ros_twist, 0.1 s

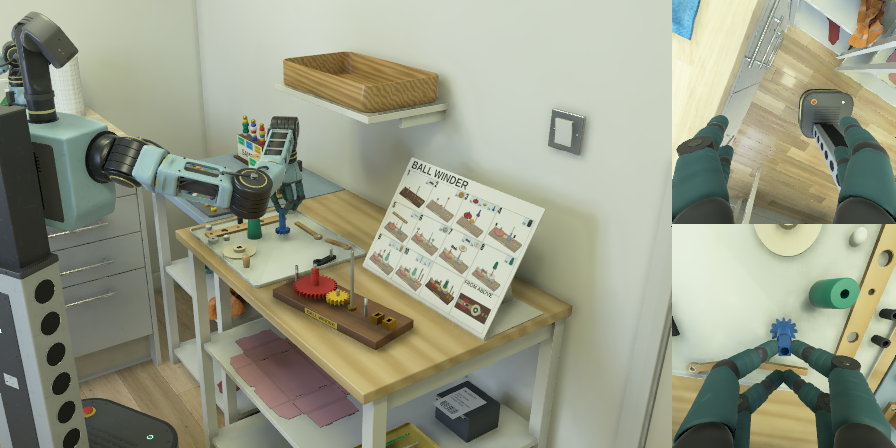R 474 -396 889, 0 0 -100, 31 95 0, 7, tips 19 -11 130, 19 13 130, -19 5 130, -19 -7 130. L 302 370 1046, 0 0 -100, 0 -100 0, 112, tips 19 66 131, 19 -66 131, -19 -66 131, -19 66 131. Base. Camera -1064 -1344 1620, 81 42 -40, 46 -89 0

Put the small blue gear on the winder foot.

right_twist: {linear: {x: -0.130, y: -0.180, z: 0.139}, angular: {x: -0.01, y: 0.00, z: -0.72}}
right_gripper: {position: 0.000}
right_thumb: {thumb_x: 0.000, thumb_y: 0.000, thumb_z: 0.000}
right_index: {index_x: 0.000, index_y: 0.000, index_z: 0.000}
right_middle: {middle_x: 0.000, middle_y: 0.000, middle_z: 0.000}
right_ring: {ring_x: 0.000, ring_y: 0.000, ring_z: 0.000}
left_twist: {linear: {x: 0.000, y: 0.000, z: 0.000}, angular: {x: 0.00, y: 0.00, z: 0.00}}
left_gripper: {position: 0.112}
left_thumb: {thumb_x: 0.000, thumb_y: 0.000, thumb_z: 0.000}
left_index: {index_x: 0.000, index_y: 0.000, index_z: 0.000}
left_middle: {middle_x: 0.000, middle_y: 0.000, middle_z: 0.000}
left_ring: {ring_x: 0.000, ring_y: 0.000, ring_z: 0.000}
cmd_vel: {linear: {x: 0.000, y: 0.000}, angular: {z: 0.00}}
